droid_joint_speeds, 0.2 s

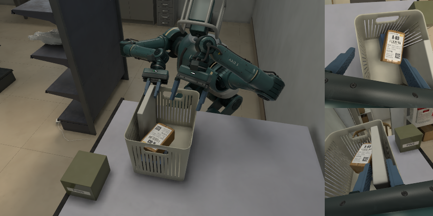R joints 97 3 -75 103 -139 66 64, 454 198 943, 66 66 -36, 70 -71 -1, 32. L joints 157 66 -114 104 95 -103 55, 418 392 1021, 51 22 -83, 41 -91 1, 97. Torso joints 132. Camera 827 904 1567, -39 -64 -66, -85 53 -1

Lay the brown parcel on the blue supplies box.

[0.14, 0.06, 0.16, 0.09, 0.21, 0.14, -0.05, 0.71, 0.00, -0.02, 0.01, -0.02, 0.00, -0.02, -0.01, 0.12, 0.000]
